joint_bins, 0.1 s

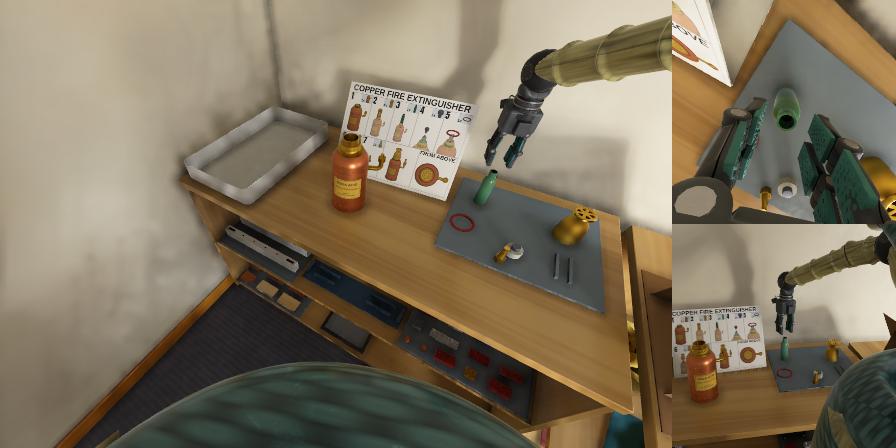R joints 127 25 25 76 -39 -62 18, 895 -311 180, -1 1 -100, 0 -100 -1, 43. Torso joints 570. Camera 128 14 656, 66 13 -74, 20 -98 0

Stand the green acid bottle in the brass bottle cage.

128 128 128 129 128 129 128 97 128
